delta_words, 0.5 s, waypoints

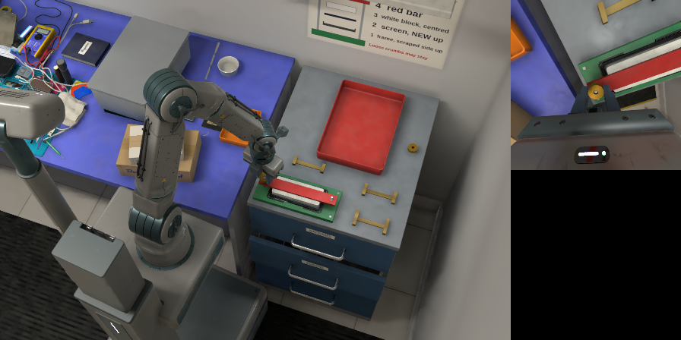R -39 1627 938, 1 100 1, 80 0 -60, 28. Base. Camera 1689, -3 86 51, 100 4 0

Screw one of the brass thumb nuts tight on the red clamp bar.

R down 1 cw 1 close 28 B500500500
